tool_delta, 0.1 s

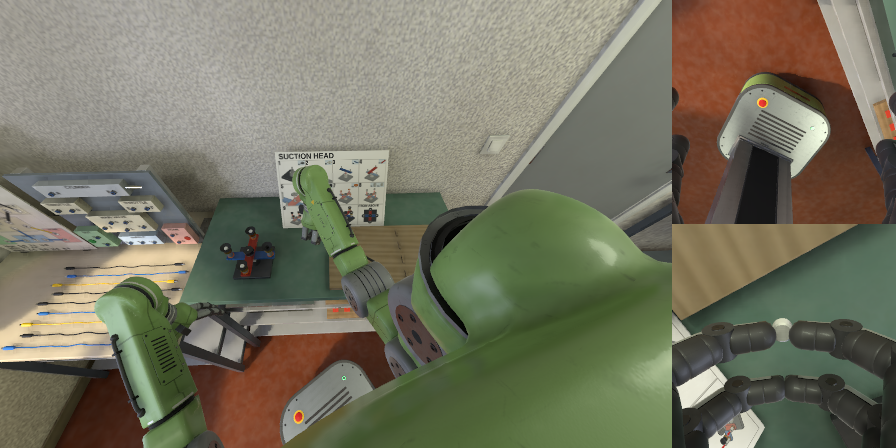R -65 648 458, 0 100 0, -41 1 -91, 6, tips 19 -12 130, 18 11 131, -18 6 129, -18 -6 129. L -387 676 145, 0 100 0, 44 0 90, 126, tips 18 74 147, 18 -74 147, -18 -74 147, -18 74 147. Base. Head -35 52. Camera 746, 0 79 62, 100 0 0

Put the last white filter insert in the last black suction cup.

R460533486499500499494t500504498i500494496m500496498r500504498 L500500500500500500500 B500500500
